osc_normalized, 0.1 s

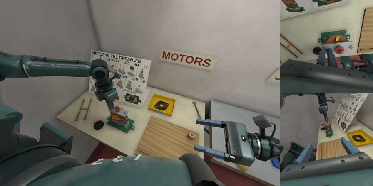R 339 -85 199, 1 95 -31, 100 -1 0, 92. L 356 307 134, -1 0 -100, -36 -93 1, 9. Base. Head 24 44. Camera 104 33 554, 66 29 -69, 41 -91 0

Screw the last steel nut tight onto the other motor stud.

[0.000, 0.000, 0.000, 0.000, 0.000, 0.000, -0.67, 0.000, 0.000, 0.003, 0.000, 0.000, 0.000, 0.66, 0.000, 0.000, 0.000, 0.000, 0.000]
